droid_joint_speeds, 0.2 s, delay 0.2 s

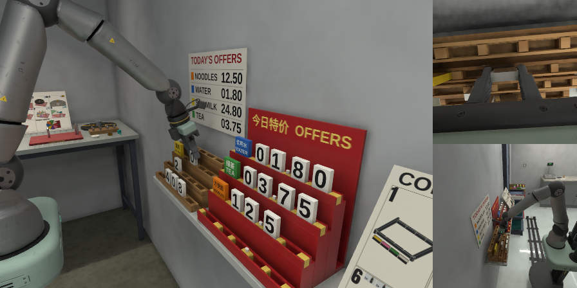R joints -27 18 -21 115 8 29 1, 552 67 129, 34 0 -94, 1 -100 0, 35. Torso joints 504. Base. Camera 184 -683 408, 50 82 -28, 85 -52 0

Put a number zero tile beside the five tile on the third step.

[0.13, -0.34, -0.07, -0.07, -0.10, 0.38, -0.15, 0.76, 0.000, 0.000, 0.000, 0.00]
